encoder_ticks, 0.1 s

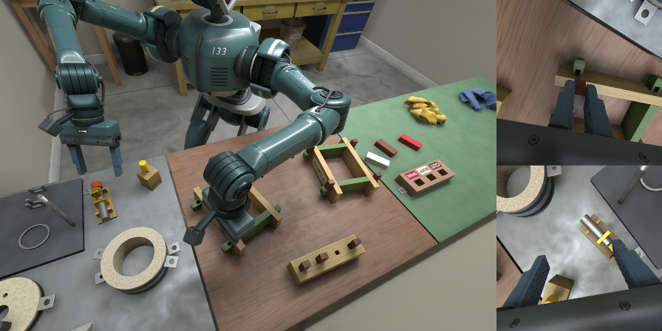R joints 122 14 -119 81 -69 57 36, 571 -16 153, 37 18 -91, 42 -91 -1, 76. L joints 109 44 -104 68 -77 94 -2, 559 330 132, 0 0 -100, -43 -90 0, 12. Torso joints 263. Base. Camera 747 428 634, -59 -21 -78, -43 90 8
3440,2210,699,2975,1263,2699,2459,76,3288,2547,868,2823,1170,3123,2024,12,263,0,0,2048

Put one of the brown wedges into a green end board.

3440,2210,699,2974,1263,2699,2459,76,3278,2551,866,2830,1166,3112,2026,0,263,0,0,2048
